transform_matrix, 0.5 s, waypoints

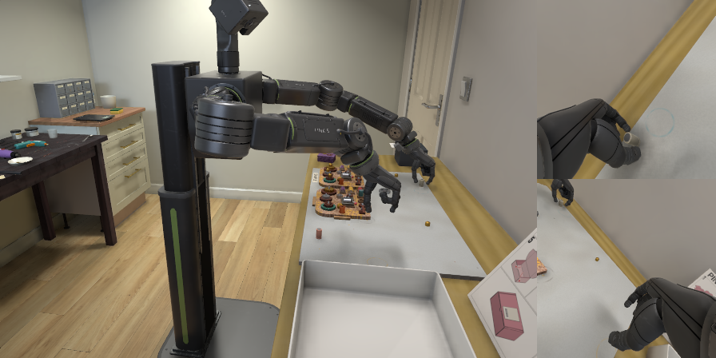R 483 -277 949, 0 1 -100, 98 18 0, 27, tips 13 12 105, 13 67 105, 6 36 63, -8 34 55, -18 32 50. L 691 202 852, 0 0 -100, -97 25 0, 15, tips 12 -20 104, 13 -59 105, 6 -36 62, -8 -33 55, -18 -33 50. Base. Camera 348 -1101 1314, -15 93 -35, 99 16 0
right matrix: -0.177 0.984 -0.001 0.483 0.984 0.177 0.008 -0.277 0.008 0.001 -1.000 0.949; gripper: 0.027; thumb: 0.013 0.012 0.105; index: 0.013 0.067 0.105; middle: 0.006 0.036 0.063; ring: -0.008 0.034 0.055; little: -0.018 0.032 0.050
left matrix: -0.253 -0.967 -0.001 0.691 -0.967 0.253 -0.002 0.202 0.002 0.000 -1.000 0.852; gripper: 0.015; thumb: 0.012 -0.020 0.104; index: 0.013 -0.059 0.105; middle: 0.006 -0.036 0.062; ring: -0.008 -0.033 0.055; little: -0.018 -0.033 0.050
base: 0.000 0.000 0.000

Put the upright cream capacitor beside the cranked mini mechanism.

right gripper: 0.028; thumb: 0.013 0.011 0.104; index: 0.013 0.066 0.105; little: -0.017 0.032 0.050
left matrix: -0.254 -0.967 -0.002 0.690 -0.967 0.254 -0.004 0.202 0.004 0.001 -1.000 0.852; gripper: 0.007; thumb: 0.013 -0.025 0.104; index: 0.013 -0.055 0.105; middle: 0.005 -0.037 0.062; ring: -0.009 -0.034 0.054
